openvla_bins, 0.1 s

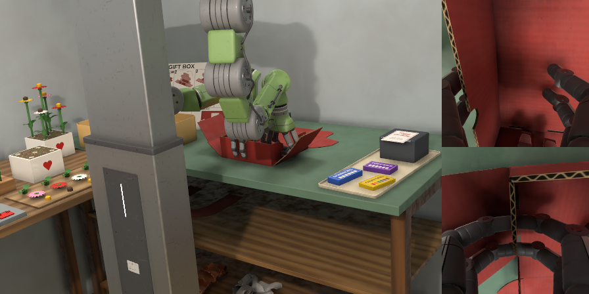R 214 24 1946, 15 91 38, -73 -16 67, 0, tips 18 -8 129, 18 6 130, -18 5 129, -18 -6 129. L 98 14 1997, 2 98 21, 66 -17 73, 78, tips 18 47 147, 18 -47 147, -18 -47 147, -18 46 147. Base. Camera 629, -9 -95 -29

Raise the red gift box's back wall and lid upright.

128 128 128 128 128 128 0 128 124 130 128 134 132 128 134 131 128 122 131 129 134 131 128 128 128 157 128 128 128 128 128 128 128 128 128 128 128 128 128 128 128
